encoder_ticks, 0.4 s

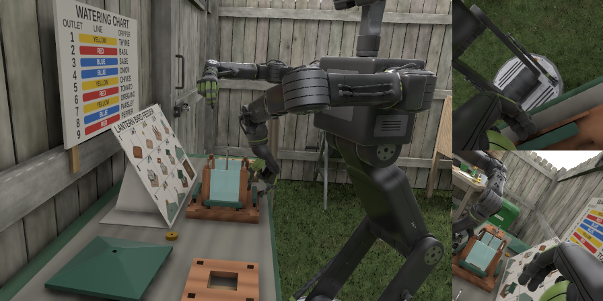R joints 90 87 -88 89 153 -74 -74, 406 -369 1094, 7 47 -88, 35 81 47, 26, tips 15 26 124, 24 67 125, 6 67 125, -10 40 66, -21 39 60. L joints 91 12 -109 103 98 -77 -102, 358 18 890, 42 -1 -91, 89 -20 41, 28, tips 15 -26 124, 24 -68 126, 6 -68 126, -10 -40 66, -21 -39 60. Torso joints 450. Base. Camera 722 936 1271, -27 -93 -26, -96 27 4
3067,3042,1047,3058,3793,1206,1211,26,15,26,124,24,67,125,6,67,125,-10,40,66,-21,39,60,3081,2179,802,3221,3168,1169,893,28,15,-26,124,24,-68,126,6,-68,126,-10,-40,66,-21,-39,60,450,0,0,2048

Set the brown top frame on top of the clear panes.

3067,3043,1047,3058,3793,1206,1210,26,15,26,124,24,68,125,6,68,125,-10,41,66,-21,39,60,3074,2186,811,3210,3184,1156,827,28,15,-25,124,23,-69,126,6,-68,125,-10,-40,66,-21,-39,60,450,0,0,2048
